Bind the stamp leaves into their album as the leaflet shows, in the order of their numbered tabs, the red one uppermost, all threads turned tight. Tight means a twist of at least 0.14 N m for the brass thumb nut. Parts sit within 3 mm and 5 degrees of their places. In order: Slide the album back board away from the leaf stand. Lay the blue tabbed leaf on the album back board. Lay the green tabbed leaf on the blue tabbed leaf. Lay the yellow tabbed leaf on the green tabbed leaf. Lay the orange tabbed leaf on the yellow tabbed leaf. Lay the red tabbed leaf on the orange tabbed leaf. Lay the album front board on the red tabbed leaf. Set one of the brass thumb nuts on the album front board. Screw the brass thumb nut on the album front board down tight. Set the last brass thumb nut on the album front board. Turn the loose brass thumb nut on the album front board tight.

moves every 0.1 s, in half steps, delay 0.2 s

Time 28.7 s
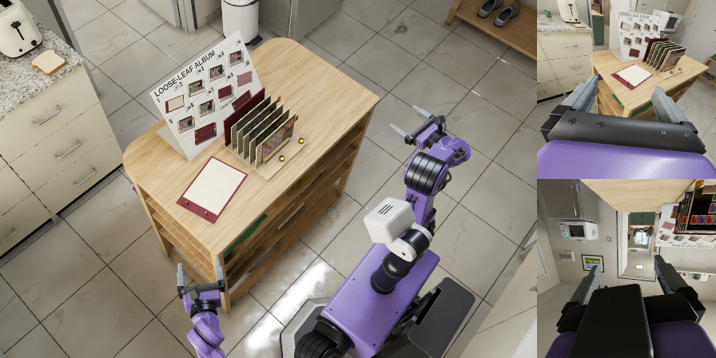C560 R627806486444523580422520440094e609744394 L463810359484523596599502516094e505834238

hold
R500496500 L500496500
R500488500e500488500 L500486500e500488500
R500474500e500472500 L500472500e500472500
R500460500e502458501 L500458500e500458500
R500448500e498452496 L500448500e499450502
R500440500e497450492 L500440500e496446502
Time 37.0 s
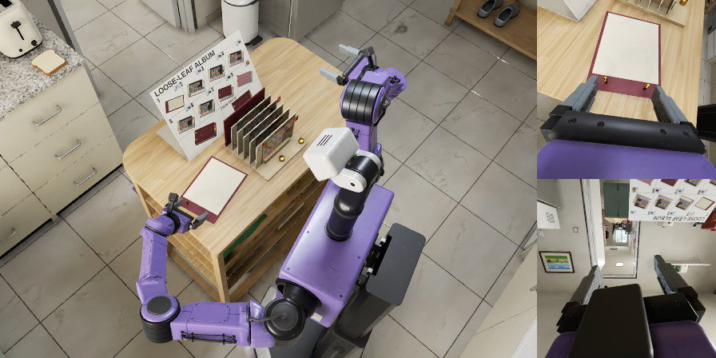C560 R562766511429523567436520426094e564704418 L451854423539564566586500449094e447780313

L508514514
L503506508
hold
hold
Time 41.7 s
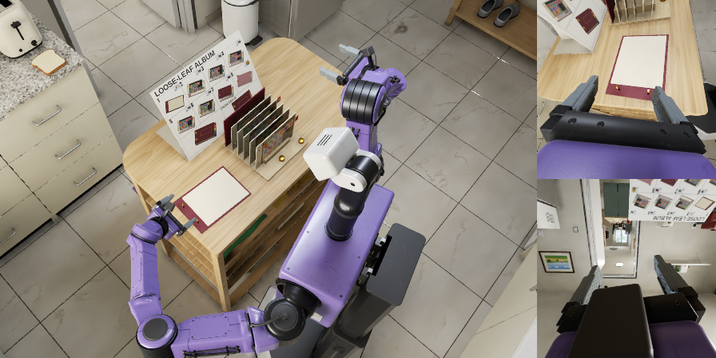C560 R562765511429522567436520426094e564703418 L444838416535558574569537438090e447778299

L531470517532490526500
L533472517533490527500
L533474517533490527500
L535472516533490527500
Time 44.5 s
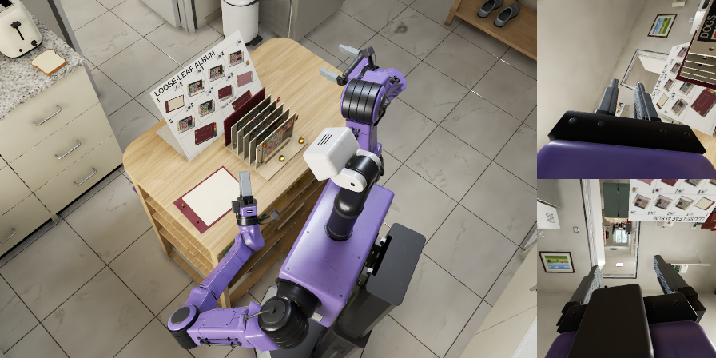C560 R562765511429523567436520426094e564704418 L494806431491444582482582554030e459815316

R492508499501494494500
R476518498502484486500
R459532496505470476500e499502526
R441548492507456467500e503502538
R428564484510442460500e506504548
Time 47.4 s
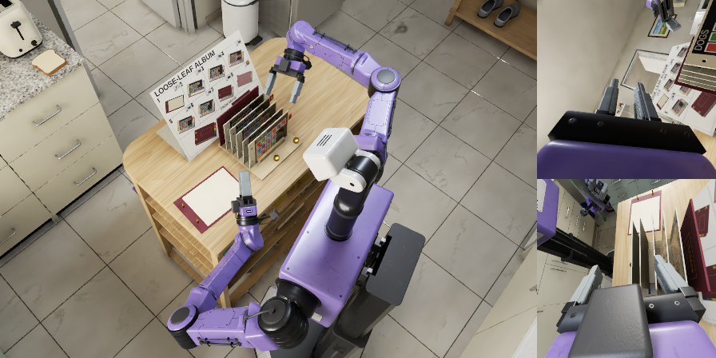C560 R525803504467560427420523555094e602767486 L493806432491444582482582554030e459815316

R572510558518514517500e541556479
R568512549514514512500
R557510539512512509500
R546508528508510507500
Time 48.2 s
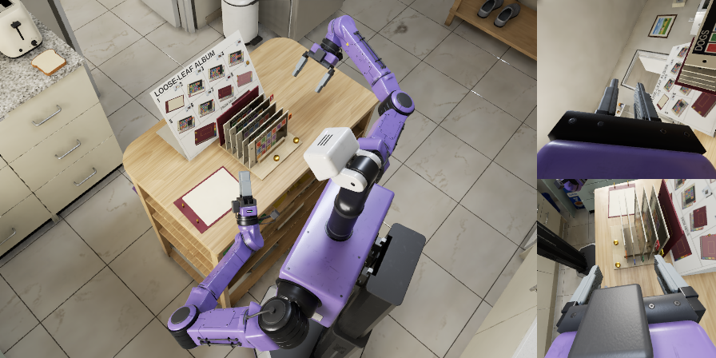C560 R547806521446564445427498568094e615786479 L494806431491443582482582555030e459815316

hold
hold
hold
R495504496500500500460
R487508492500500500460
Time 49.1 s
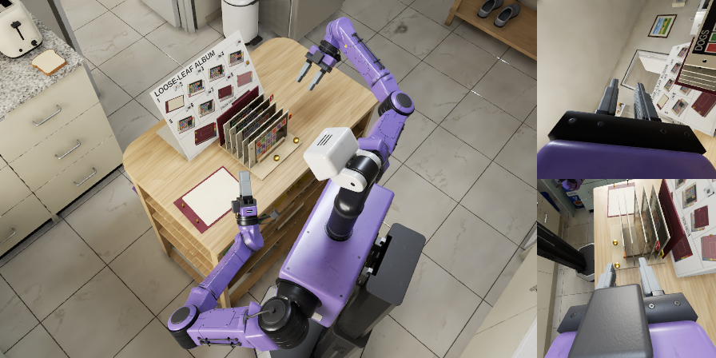C560 R544808520447564445427498568029e616787479 L494806431491443582482582555030e459815316

R459530476
R459530476500500500500
R459528476499500498500
R458528474
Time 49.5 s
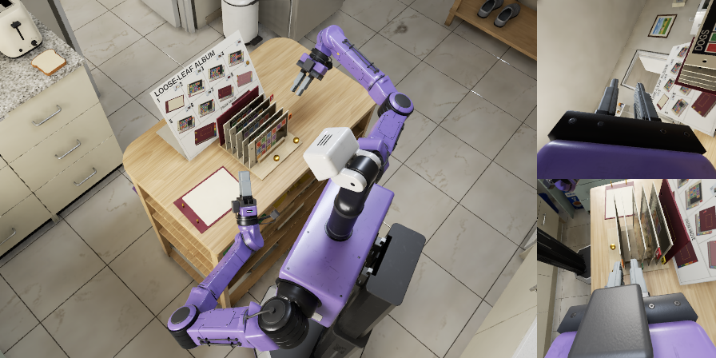C560 R537813516447564445427499568016e615788479 L494806431491443582482582555030e459815316

R458532471
R460536467
R463542465
R464544462
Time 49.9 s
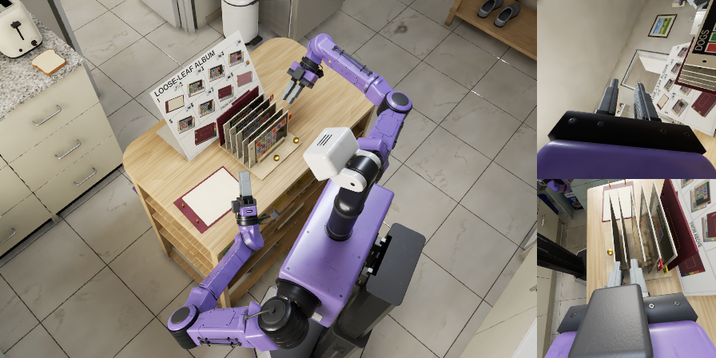C560 R529819511448564444427500568016e614787480 L494806431491443582482582555030e459815316

R465544461
R467540463
R470536467
R475530474
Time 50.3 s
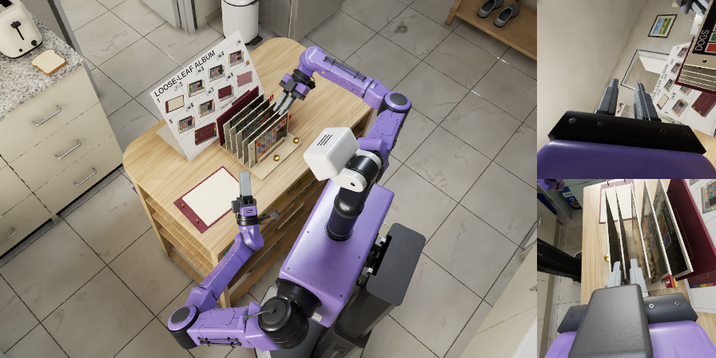C560 R522827504448564444427500568016e614788479 L494806431491443582482582555030e459815316

R483522481
R489514488
hold
R498502497
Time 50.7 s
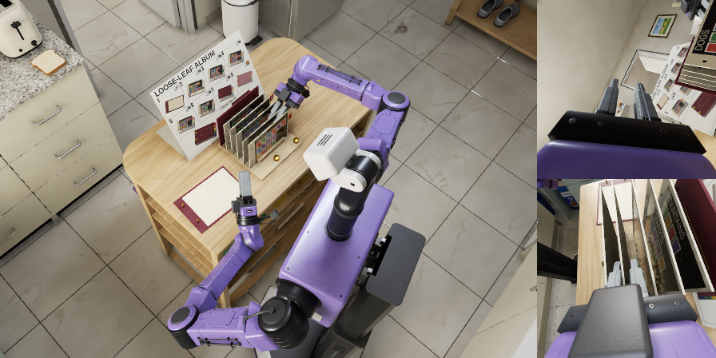C560 R518833499448564444427500568016e614788480 L494806431491443582482582555030e459815316

hold
R500500500500500500484
R500500500
hold
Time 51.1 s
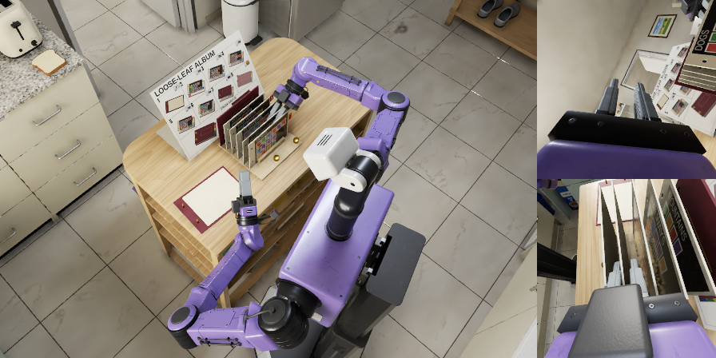C560 R518833499448564444427500568014e614788480 L494806431491443582482582555030e459815316

hold
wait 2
R498494501 L503502500503496500500
R500486500 L508504501504494502500
R500468500 L517510502508488504500
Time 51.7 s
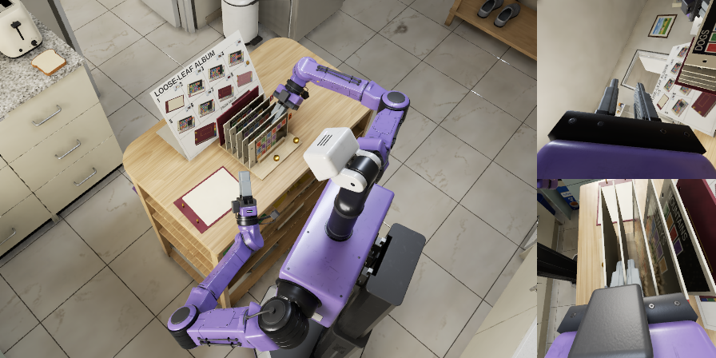C560 R518833499448564444427500568007e613787480 L494806431491443582482582555030e459815316

R500452500 L521518501512484506500
R500430500 L526528501515480506500
R499410498 L526532501515480506500
R499394498 L521528501511484504500
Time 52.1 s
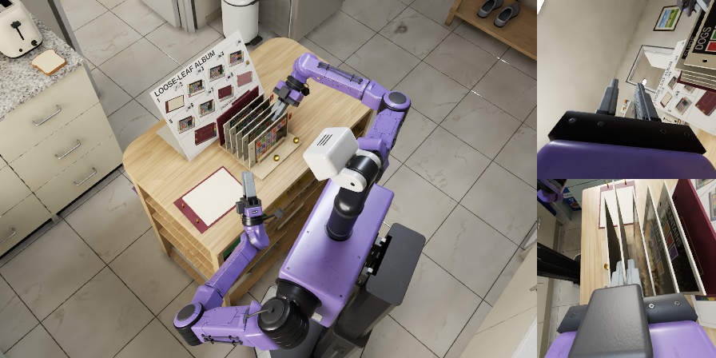C560 R518828499448565444427500568007e614787480 L496808432487440579477579557030e462819318

R500384497 L514522499507490502500
R498380497499500498500 L507514500
R495382494496500498500
R488394484491502494500
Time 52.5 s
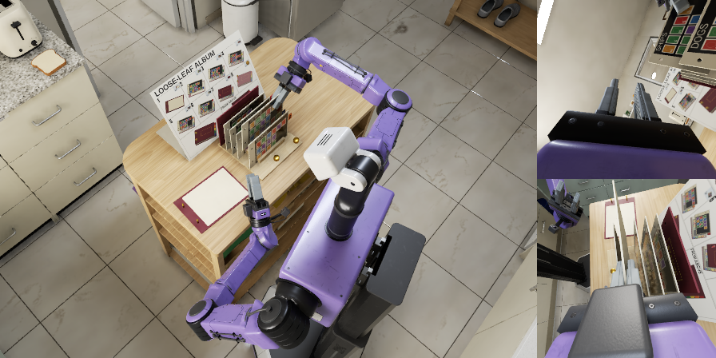C560 R518808499448565445427500569007e614786480 L500813432481433572468573560030e469826323

R481410475486506491500
R468432461481510485500
R460448450475512481500
R450464438470514477500
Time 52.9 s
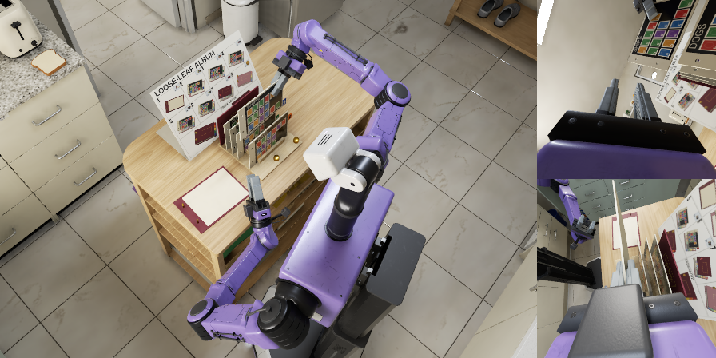C560 R515789496449564442429507570007e611779483 L500814432481433572468573560030e470827323

R441476426467514477500
R434488417467514477500
R429498410470514477500
R425504409470516477500
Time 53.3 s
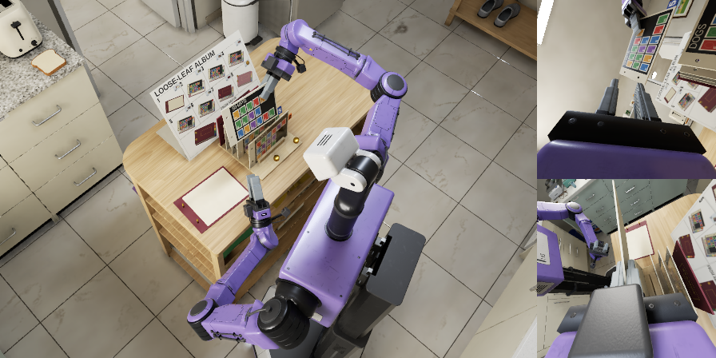C560 R506783484453559435438530572007e606771485 L500814432481433572468573560030e470827323

R425508409470516477500
R428514412469516479500
R433518418469516479500
R441522429471514479500
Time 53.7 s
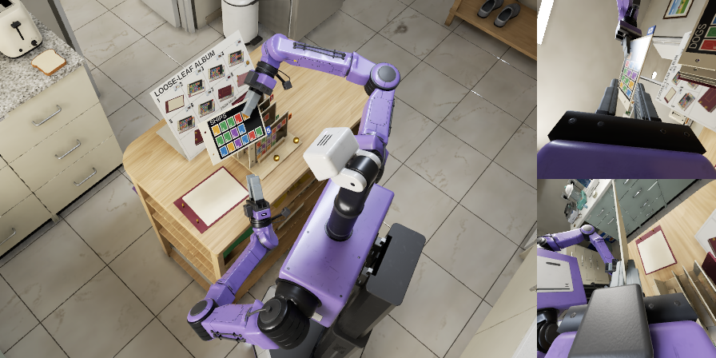C560 R492783467455554428451552570007e599763486 L500814432481433572468573560030e470827323

R450520440475512481500
R463516455480510487500
R474512469487508492500
R488506484492504496500
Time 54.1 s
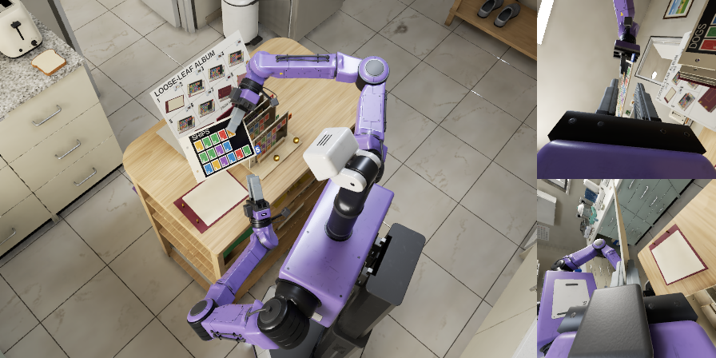C560 R482787454456547423464569563007e590757487 L500814432481433572468573560030e470827323

hold
hold
hold
L498494504
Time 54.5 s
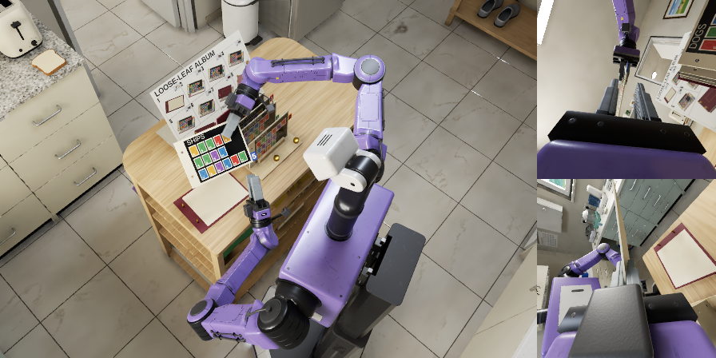C560 R479788452455544422468573560007e587756487 L500814432481433572468573560030e470827323

R500500500 L494488512
L492478526501498502500
L489468538
L486458548
L484452552
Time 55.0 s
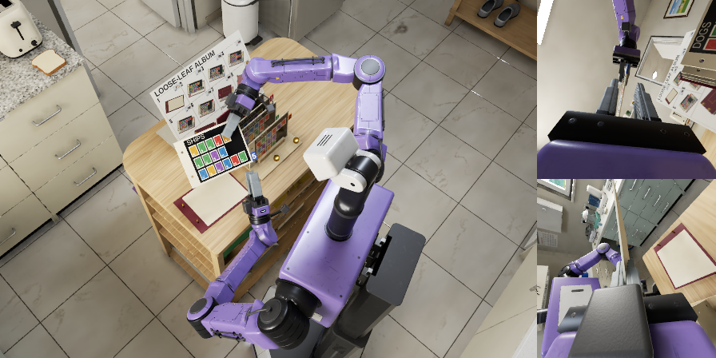C560 R479788451455544422468573560007e587756487 L499811435481433571467573560030e470826325

L486448554
L486448554
L488456547
L489464538
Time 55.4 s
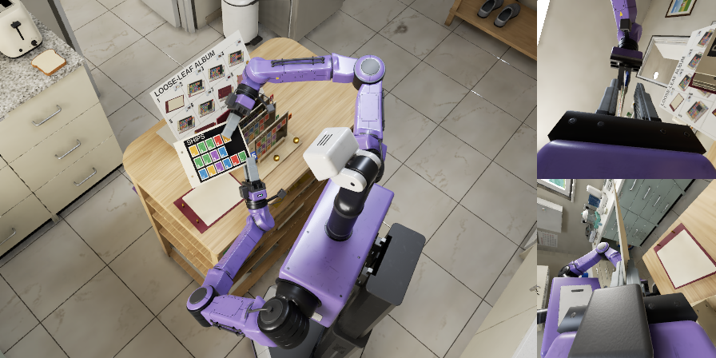C560 R479788452455544422468573560007e587756487 L496802445481432571467573560030e469823332

L494474525
L495484516
hold
hold
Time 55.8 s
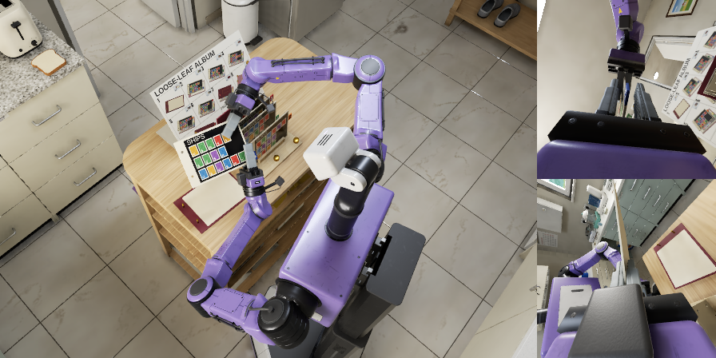C560 R479788452455544422468573560007e587756487 L495796451481432571467573560030e469820337

hold
L500500500500500500470
hold
hold
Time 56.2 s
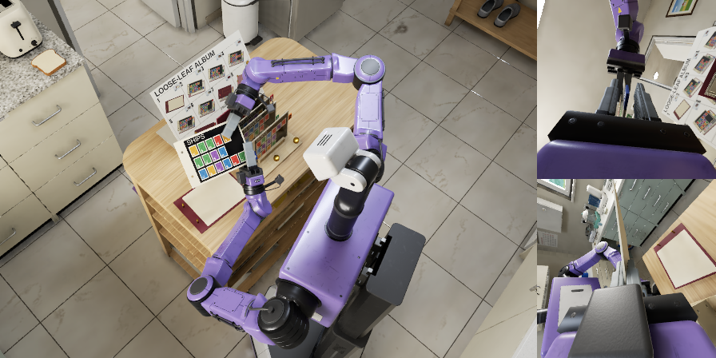C560 R479788452455544422468573560007e587756487 L495796452481433571467573560028e469820338

hold
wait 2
R500498497500500500517
hold
hold
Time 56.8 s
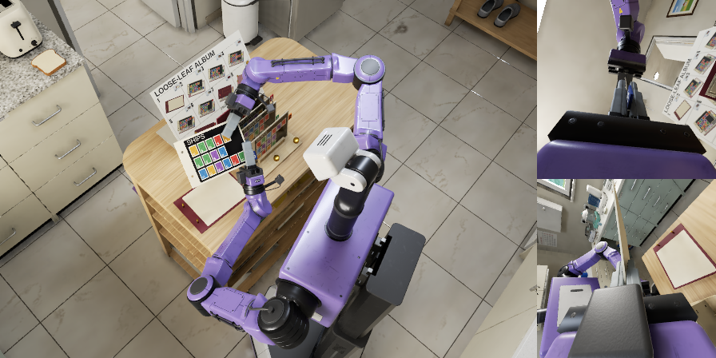C560 R479788452455544422467573560007e587756487 L495795452481432571467572560007e469820338

hold
R504498505
R507494512
R515484526
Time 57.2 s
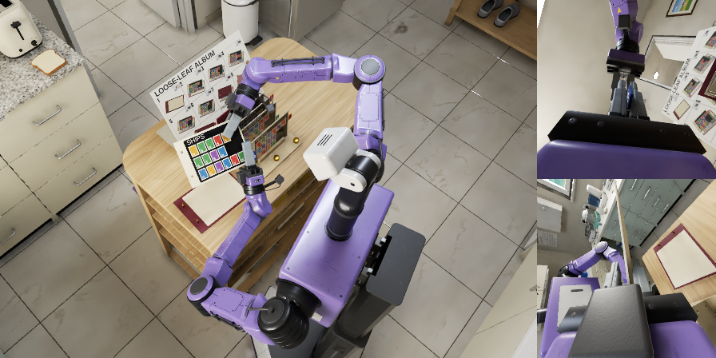C560 R479788452455544422467573560024e587756487 L494796452481433571467573560007e469820338

R524476542
R535470559 L499502498499500498500
R542470571503498500500 L494510499495498494500
R546476580506496505492 L487524500492498486500
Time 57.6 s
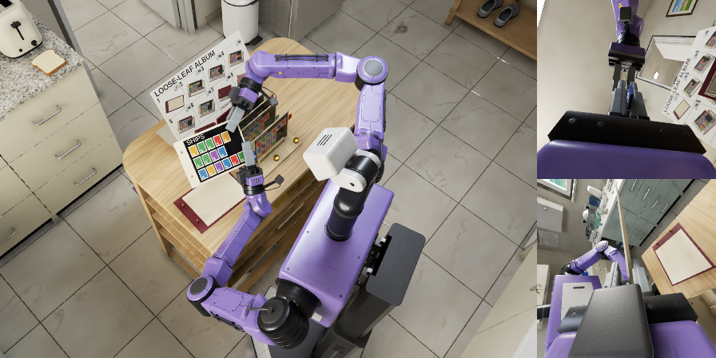C560 R482785457455544422467573560024e589757487 L494796452481433571467573560007e469820338

R549488588512494509500 L480538500489498478500e506514488
R554506594518490514500 L473550498484496472500
R557524598523488517500 L470560497480494467500
R559540598529486521500 L470562497479494466500
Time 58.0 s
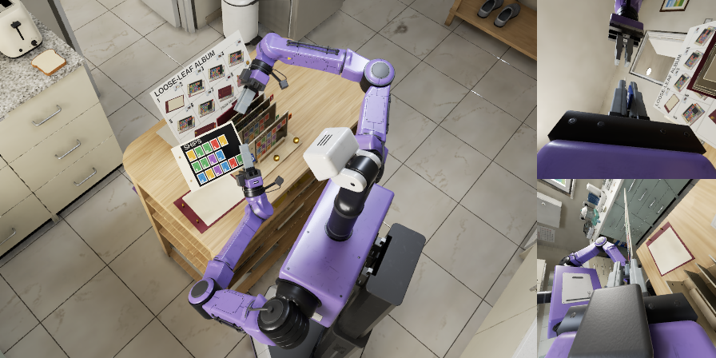C560 R491781472455546424463568563016e594759487 L492801452474439575474579555007e470822336

R561552594529486521500 L474560495478496464500
R562560591530486520500 L475558494478496464500
R562566588529484521500 L477558493478496461500
R560570585530484523500 L480560493479494463500
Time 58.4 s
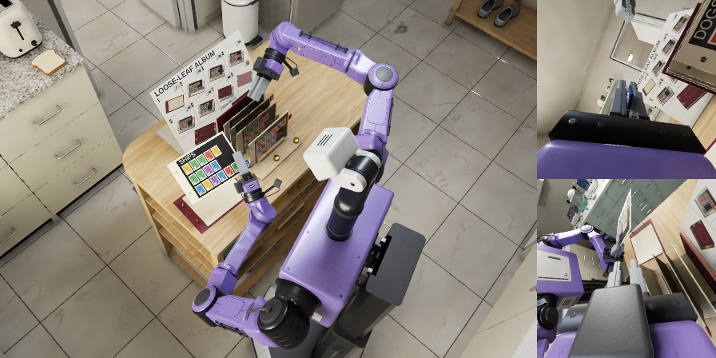C560 R502789490454552428450552569016e598764486 L486812452460457581491590543007e473826332

R560572582529486521500 L485562494478494464500
R558572576530486520500 L491562494479494466500
R556572570530486520500 L494560495483496471500
R552566561527486519500 L496556495486496478500
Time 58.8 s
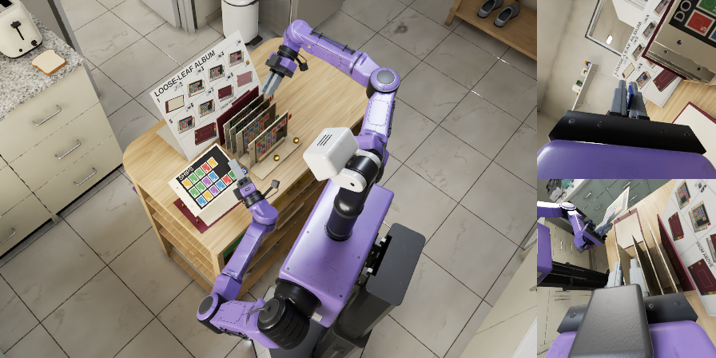C560 R513801506453558434438531572016e601768486 L483823450449479584512594531007e476830328

R546560553525488519500 L498550497492498486500
R537548542521490514500 L499538498494500492500
R526536531516494511500 L500526500498500497500
R516522518509496506500 L499516498
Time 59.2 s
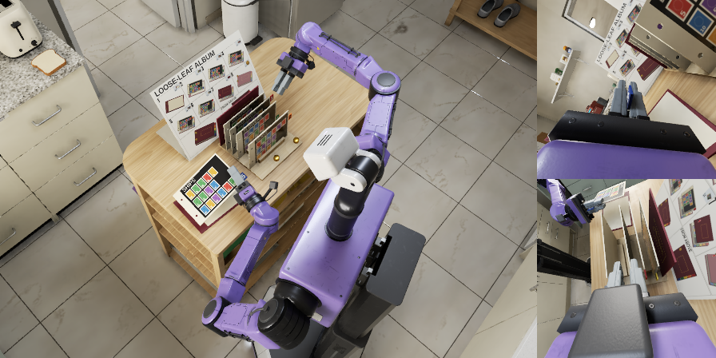C560 R522813517451563440429511570016e603771486 L482833450446493584525594524007e479833327

hold
hold
hold
hold
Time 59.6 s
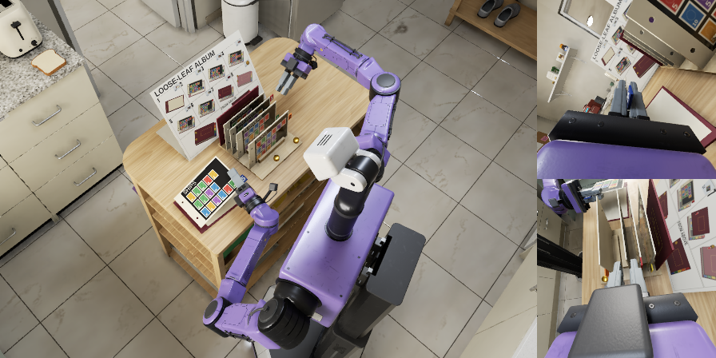C560 R525817520450564442427505568016e604772486 L482836450446494584525594523007e480834326

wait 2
L502502499
L500506497
L502510496501500502500
L500512497
L502516499
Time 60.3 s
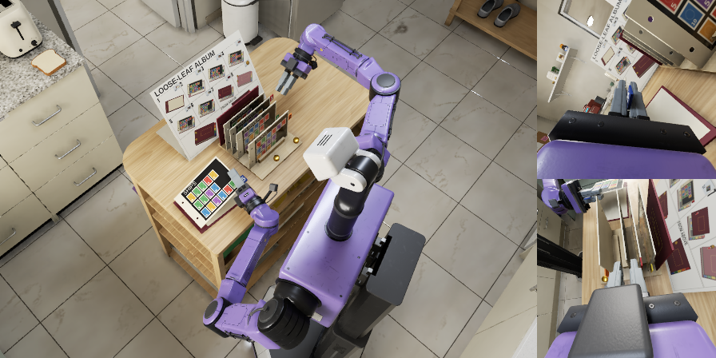C560 R525817520450564442427505568016e604772486 L482837449446494584525594523007e480834326

L500522500
L500526500
L500522500
L502516499
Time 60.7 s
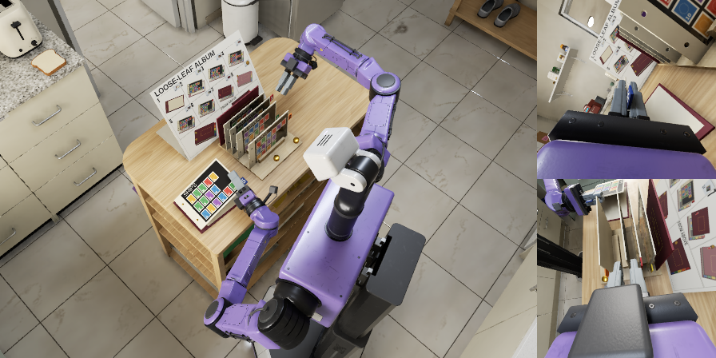C560 R525817520450564442427505568016e604772486 L482840449446493584524594523007e480834326

L502508499
hold
hold
hold
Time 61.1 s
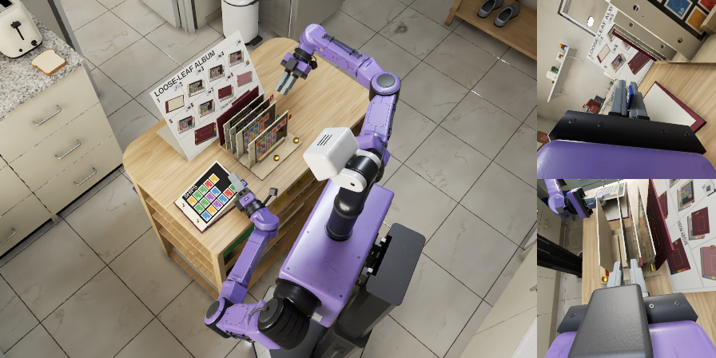C560 R525817520450564442427505568016e604772486 L483843449446493584525594523007e481835326

R496504495 L500500500500500500540
R492510489 L500500500500500500540
R483522481 L502502503500500500540
R475532471 L505504506498500501525
R469540463 L512506513497500502500
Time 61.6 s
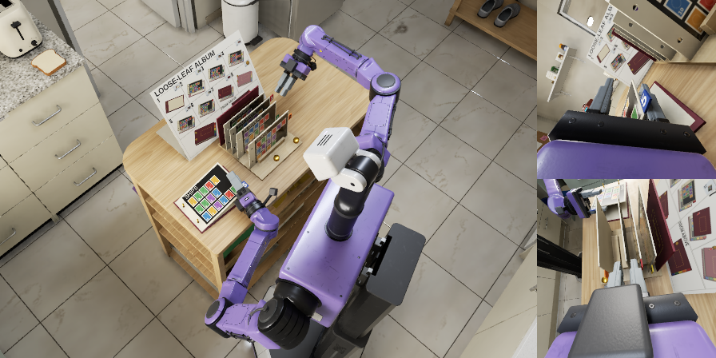C560 R524818519450564442427505568016e604772486 L483843449446494584525594523047e481835326

R467544460 L517508519495500504500
R467542460501500502500 L523506523495500504500
R468540461 L527504525495500504500
R475534467502500503500 L528502524495500504500
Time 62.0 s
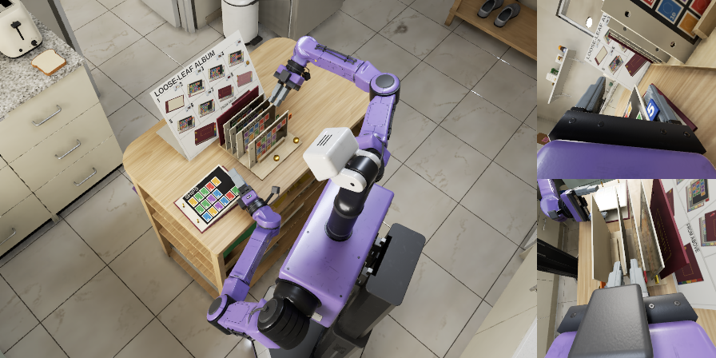C560 R518825512450564442427505568016e604773486 L485844452446494584523595521070e482835329

R481528472504500505500 L529500521495500504500
R489518478504502505500 L530496513496500505500
R493512485 L528492504
L522492496497500502500
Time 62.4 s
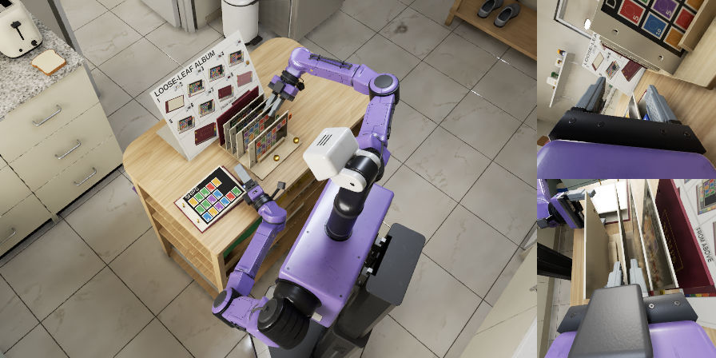C560 R514832506449564443427502568016e604774486 L490845456446495584521596519070e486835334

R498502497503500500500 L514492492
L507494492
hold
hold
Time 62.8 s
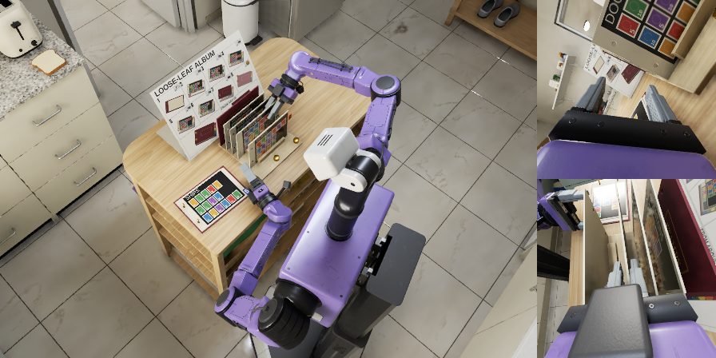C560 R513833505448565444427501568016e605775485 L494843456446496584519597517070e488836334

R500500500500500500484
L500500500
hold
hold
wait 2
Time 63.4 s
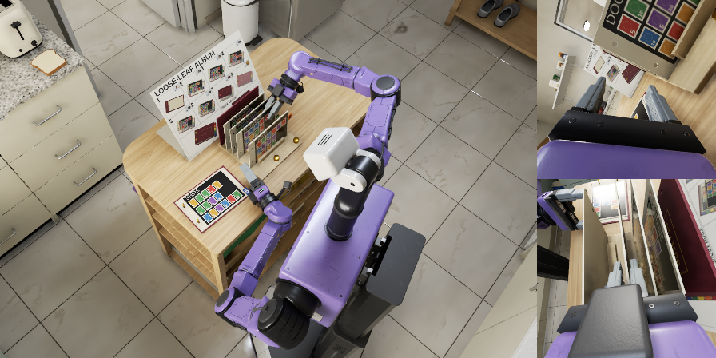C560 R513833505448565444427500568016e605775485 L494843456446496584519597517070e488836334

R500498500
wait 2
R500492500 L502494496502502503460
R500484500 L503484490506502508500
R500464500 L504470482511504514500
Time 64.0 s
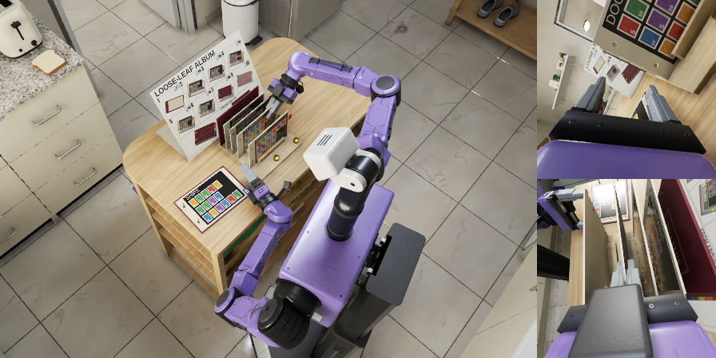C560 R513833505448565444427501568007e605775485 L494843456446496584519597517069e488836334

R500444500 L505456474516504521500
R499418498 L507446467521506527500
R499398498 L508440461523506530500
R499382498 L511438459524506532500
